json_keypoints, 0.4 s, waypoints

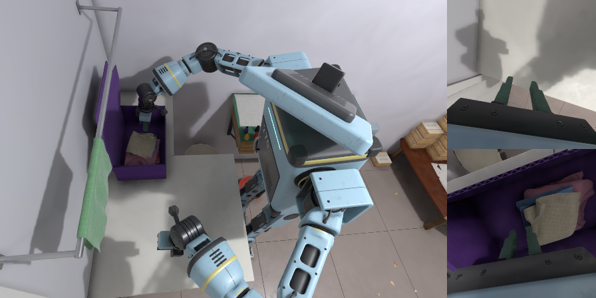R 559 -341 80, 11 9 -99, 8 99 10, 20. L 447 267 210, 25 -8 -96, -97 0 -26, 36. Base. Camera 419 498 1139, -18 -54 -82, -98 12 13
{"right": {"points": [546.0, -352.3, 198.9, 557.8, -361.5, 78.2, 561.2, -321.4, 82.2]}, "left": {"points": [416.2, 276.9, 325.9, 419.5, 267.1, 203.1, 474.0, 267.3, 217.4]}, "base": [0.0, 0.0, 0.000]}

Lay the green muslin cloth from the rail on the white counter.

{"right": {"points": [542.8, -353.9, 223.3, 554.5, -363.5, 102.5, 557.9, -323.4, 106.4]}, "left": {"points": [415.9, 276.7, 326.3, 419.1, 266.9, 203.4, 473.7, 267.1, 217.8]}, "base": [0.1, -0.1, 0.000]}
